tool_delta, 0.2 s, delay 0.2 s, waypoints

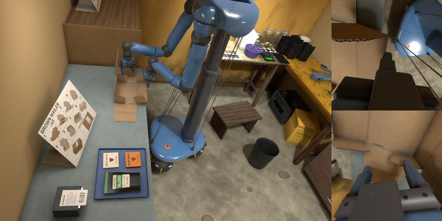R -127 1089 1519, 7 100 0, -86 6 -51, 77. L 38 1149 1455, -7 100 -1, 99 7 10, 0. Base. Camera 1983, 11 69 72, 99 -16 0

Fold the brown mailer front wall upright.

R502495510505502499499 L501465473519500499500 B500501500
